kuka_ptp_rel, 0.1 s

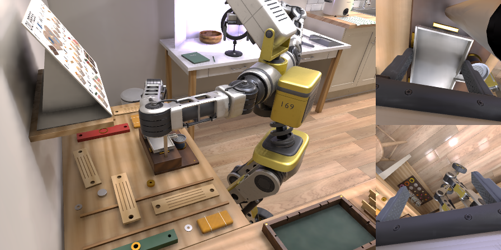R joints 151 66 -124 103 -63 108 -93, 360 -350 1131, 0 0 -100, -79 -61 0, 110. L joints 94 69 -102 120 -93 82 -161, 371 282 886, 1 0 -100, -54 -84 0, 85. Torso joints 377. Base. Camera -251 952 1539, 47 -68 -56, -81 -58 2

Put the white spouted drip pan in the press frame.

L: PTP_REL {A1 0.15, A2 0.29, A3 0.26, A4 -0.10, A5 0.50, A6 0.05, A7 -0.44}
L: GRIP(77.6)
